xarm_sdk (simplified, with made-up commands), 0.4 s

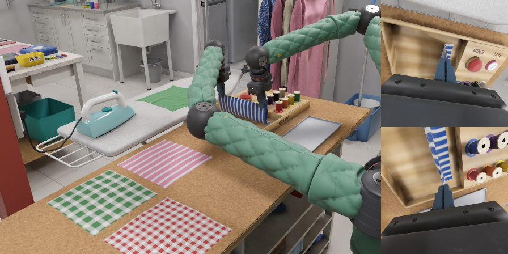R 656 -252 106, -2 -22 -98, -9 -97 22, 2. L 867 -271 107, -1 -21 -98, -9 -97 21, 2. Base. Camera -46 1071 706, 58 -70 -42, -79 -61 -5
right.set_servo_cartesian([655.7, -252.2, 105.9, 167.5, -0.2, -5.2])
right.set_gripper_position(16)
left.set_servo_cartesian([866.7, -271.1, 106.7, 167.6, -0.4, -5.4])
left.set_gripper_position(16)
base.move(0.0, 0.0, 0.0)

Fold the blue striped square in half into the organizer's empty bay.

right.set_servo_cartesian([657.7, -231.0, 88.0, 160.6, -0.2, -5.2])
right.set_gripper_position(39)
left.set_servo_cartesian([868.8, -249.4, 87.9, 160.5, 0.0, -5.4])
left.set_gripper_position(39)
base.move(0.1, 0.3, 0.0)
